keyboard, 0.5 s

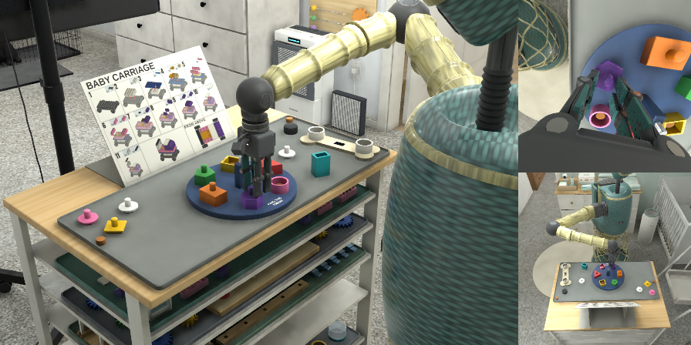R -19 794 1428, 0 100 0, -62 0 78, 30. Base. Camera 871, -1 47 88, 100 2 0

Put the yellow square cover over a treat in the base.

> a72 r36 s17 z6
